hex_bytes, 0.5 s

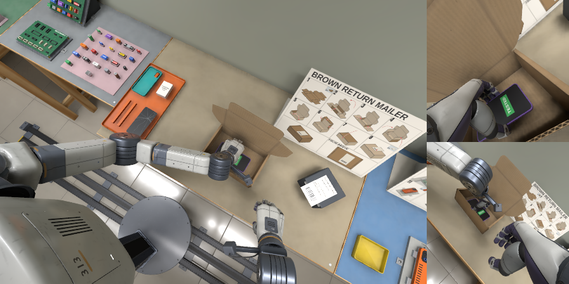R 153 684 -29, 0 100 0, 25 0 97, 31, tips 15 24 124, 21 70 126, 4 70 126, -13 70 122, -28 73 110. L 104 828 202, 0 100 0, -55 0 -83, 64, tips 15 -4 124, 21 -84 125, 4 -84 125, -12 -83 121, -28 -81 109. Base. Camera 1645, 2 95 31, 100 -2 0

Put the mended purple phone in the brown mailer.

800800800800800800ACE80080080080080080080080080080080080080080080080080080080080080024980294A7FF80B6F68027FF7268017FE74880180A7697E7800800800
